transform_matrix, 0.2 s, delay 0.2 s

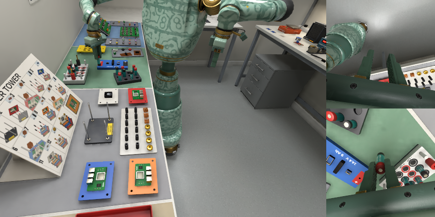R 427 -241 998, -1 0 -100, 100 9 -1, 17. L 292 391 1124, 0 -1 -100, 98 19 0, 28. Base. Camera 1085 573 1488, -67 -35 -65, -53 84 9
right matrix: -0.090 0.996 -0.008 0.427 0.996 0.090 0.003 -0.241 0.004 -0.008 -1.000 0.998; gripper: 0.017
left matrix: -0.193 0.981 -0.001 0.292 0.981 0.193 -0.007 0.391 -0.007 -0.003 -1.000 1.124; gripper: 0.028
base: 0.000 0.000 0.000

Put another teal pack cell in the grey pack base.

right matrix: -0.009 1.000 -0.004 0.467 1.000 0.009 0.000 -0.337 0.000 -0.004 -1.000 1.007; gripper: 0.009
left matrix: -0.193 0.981 -0.001 0.292 0.981 0.193 -0.006 0.391 -0.006 -0.002 -1.000 1.125
